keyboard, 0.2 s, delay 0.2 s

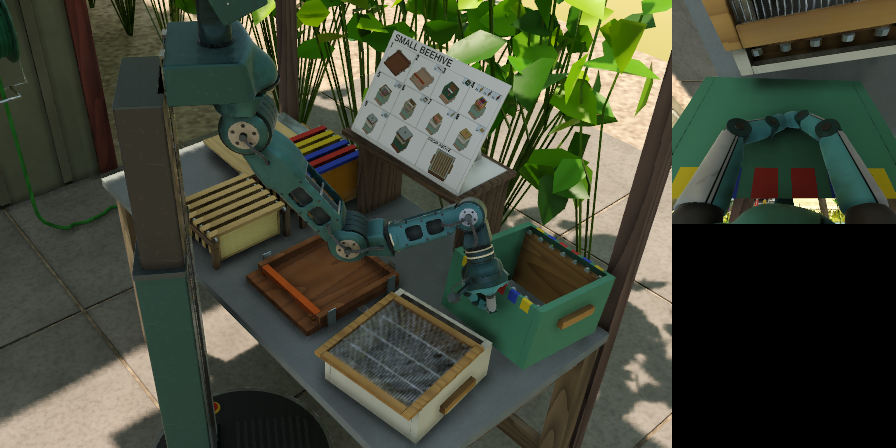R 352 1198 1276, 21 96 18, -17 -14 98, 16, tips 0 -4 149, 6 4 152, -32 19 153. Base. Camera 1360, 1 61 80, 100 -1 0

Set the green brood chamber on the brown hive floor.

> a4 r26 s3 i1 q1 z15
